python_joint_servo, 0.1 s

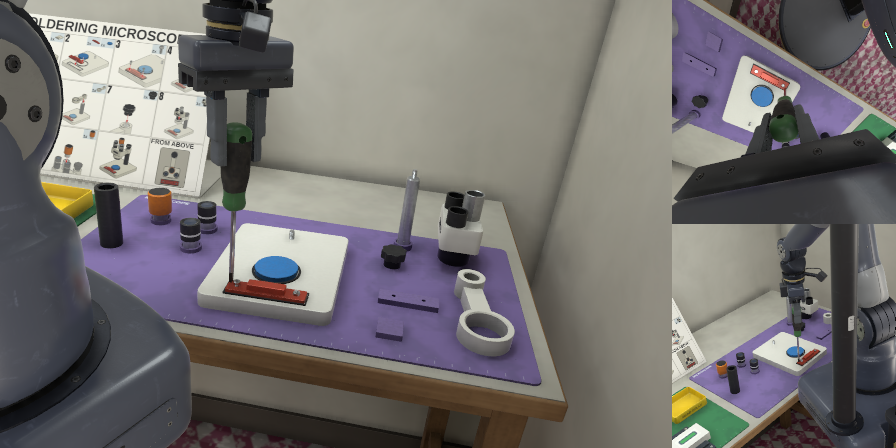R joints -11 20 113 0 48 122, 374 60 982, -1 -1 -100, -94 35 1, 32. Torso joints 547. Base. Camera -58 -331 1177, 78 46 -43, 54 -84 9
arm.servo_j([-0.192, 0.343, 1.969, -0.009, 0.841, 2.125])
arm.gripper.move(0.032)
torso.move(0.547)
base.move(0.000, 0.000, 0.000)

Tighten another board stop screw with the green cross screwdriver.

arm.servo_j([-0.205, 0.349, 1.968, -0.003, 0.823, 2.137])
arm.gripper.move(0.025)
